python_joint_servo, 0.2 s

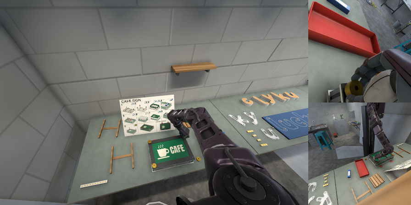R joints 61 39 -115 43 89 -78 157, 404 -430 898, 0 0 -100, -83 -55 0, 19, tips 13 23 104, 21 55 105, 5 55 105, -9 34 53, -17 34 47. Torso joints 880. Base. Head -28 42. Camera 125 -43 1608, 66 -34 -67, -47 -89 0
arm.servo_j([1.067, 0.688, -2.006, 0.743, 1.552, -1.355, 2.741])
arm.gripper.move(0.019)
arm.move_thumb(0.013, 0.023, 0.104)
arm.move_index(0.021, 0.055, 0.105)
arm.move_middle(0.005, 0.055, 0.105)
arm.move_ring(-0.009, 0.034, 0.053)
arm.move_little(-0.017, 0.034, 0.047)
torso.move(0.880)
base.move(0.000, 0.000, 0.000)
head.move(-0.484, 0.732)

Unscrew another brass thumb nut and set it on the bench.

arm.servo_j([1.164, 0.769, -2.172, 1.058, 1.345, -1.219, 2.714])
arm.gripper.move(0.004)
arm.move_thumb(0.013, 0.036, 0.101)
arm.move_index(0.019, 0.046, 0.103)
arm.move_middle(0.005, 0.048, 0.102)
arm.move_ring(-0.009, 0.034, 0.051)
arm.move_little(-0.017, 0.034, 0.045)
